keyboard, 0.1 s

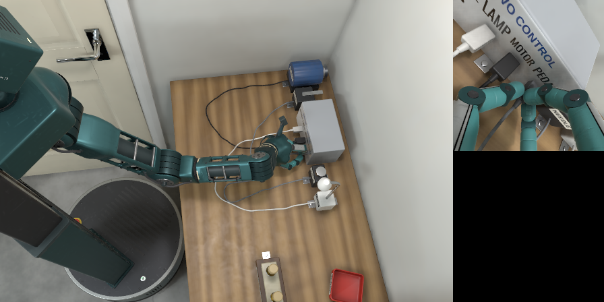R 269 1195 497, 77 61 20, 41 -23 -88, 6, tips 0 -15 151, 2 1 144, -14 8 151. Base. Camera 1255, 3 92 38, 100 -3 0

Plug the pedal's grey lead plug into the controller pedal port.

> a6 r6 s1 thumb 0 -3 -1 index 1 1 0
